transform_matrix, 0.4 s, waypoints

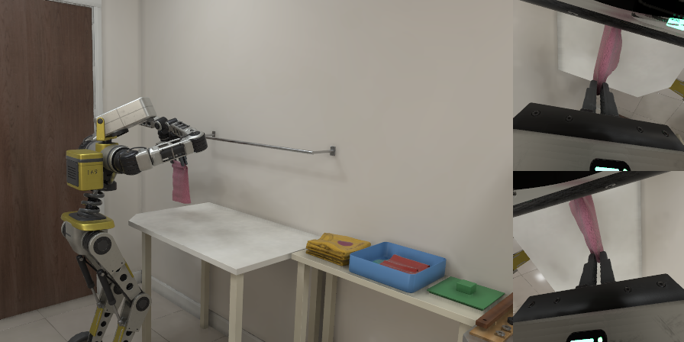R 430 -54 302, 33 -1 -94, 94 -2 33, 8. L 429 48 303, 35 0 -94, -94 1 -35, 9. Base. Camera -883 -2023 649, 67 72 -16, 74 -67 4
right matrix: 0.018 0.943 0.331 0.430 1.000 -0.017 -0.008 -0.054 -0.002 0.331 -0.944 0.302; gripper: 0.008
left matrix: -0.015 -0.938 0.345 0.429 -1.000 0.015 -0.004 0.048 -0.001 -0.345 -0.939 0.303; gripper: 0.009
base: 0.000 0.000 0.000

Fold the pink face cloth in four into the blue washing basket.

right matrix: 0.001 0.944 0.331 0.432 1.000 0.000 -0.002 -0.052 -0.002 0.331 -0.944 0.302; gripper: 0.007
left matrix: 0.008 -0.940 0.340 0.430 -1.000 -0.006 0.006 0.051 -0.004 -0.340 -0.940 0.303; gripper: 0.007
